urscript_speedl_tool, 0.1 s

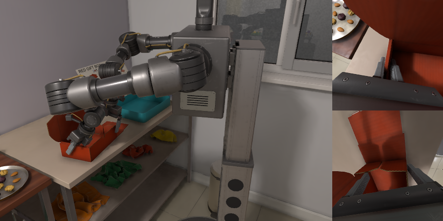R -304 587 1152, -25 97 3, 92 25 -30, 106. L -420 609 962, -60 80 4, 33 20 92, 16. Base. Camera 649, 0 40 92, 100 1 0

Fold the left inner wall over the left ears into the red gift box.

speedl(in_tool([0.000, 0.000, 0.000, 0.00, 0.00, 0.00]), a=5) # right
rq_move(9) # right
speedl(in_tool([-0.016, 0.009, 0.035, -0.01, -0.03, -0.04]), a=5) # left
rq_move(229) # left
set_base([0.000, 0.000, 0.00])
